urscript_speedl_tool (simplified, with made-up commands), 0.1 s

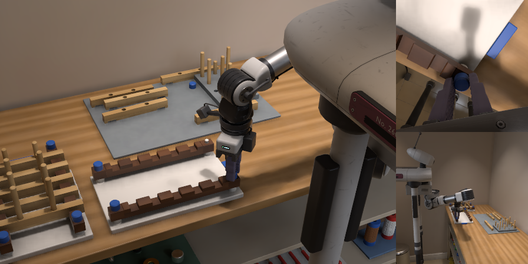R 80 789 983, 0 100 0, 39 0 92, 22. Base. Camera 855, 0 57 82, 100 0 0

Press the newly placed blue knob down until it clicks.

speedl(in_tool([0.000, 0.000, 0.000, 0.00, 0.00, 0.00]), a=5)
rq_move(213)
set_base([0.000, 0.000, 0.00])
